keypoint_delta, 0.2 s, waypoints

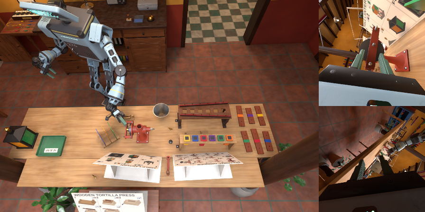R -1085 1334 1179, 76 42 -49, 63 -65 43, 44. L -324 1284 611, 65 -1 -76, 2 100 0, 42. Base. Camera 1454, -4 86 51, 100 5 0

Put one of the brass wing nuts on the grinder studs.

R500500500 L492499510 B500500500
